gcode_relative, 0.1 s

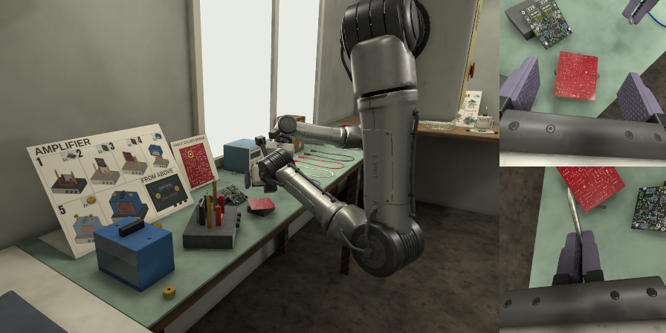R 421 -108 855, -15 62 -77, 95 32 7, 5. L 382 34 872, 59 -62 -53, -72 -69 0, 94. Base. Camera -113 850 1209, 53 -79 -29, -83 -56 0

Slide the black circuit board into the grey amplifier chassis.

T1 G91 G1 X-3.4 Y-5.3 Z-1.9 A-3.0 B-2.2 C4.4 S0.3
